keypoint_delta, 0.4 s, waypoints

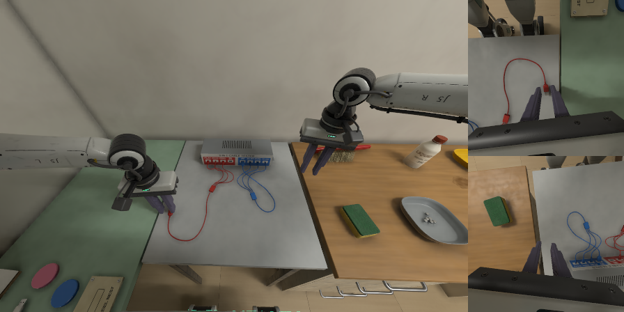R 242 388 319, 0 100 0, -96 0 27, 25. L -220 486 233, 0 100 0, -100 0 -8, 25. Base. Head 1 46. Camera 527, 0 72 70, 100 0 0

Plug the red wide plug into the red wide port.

L500529498495500500506500500 B500500500
